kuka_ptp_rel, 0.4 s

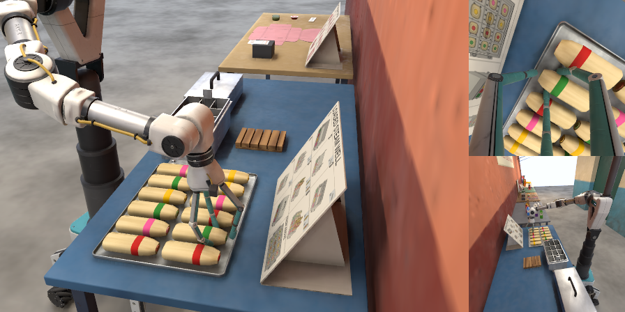R joints 65 39 -72 51 -106 69 -5, 702 -319 26, 17 4 -99, -95 -25 -17, 49, tips 0 -30 200, 28 14 200, -28 15 200. Torso joints 429. Base. Camera 1106 -1009 689, -41 77 -49, 89 46 -1

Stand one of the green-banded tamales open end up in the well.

PTP_REL {A1 2.54, A2 1.95, A3 0.16, A4 3.87, A5 0.25, A6 3.51, A7 1.85}
GRIP(35.2)
SET_index({index_x -2.0, index_y 0.0, index_z -0.1})
SET_middle({middle_x 2.1, middle_y 0.5, middle_z -0.9})
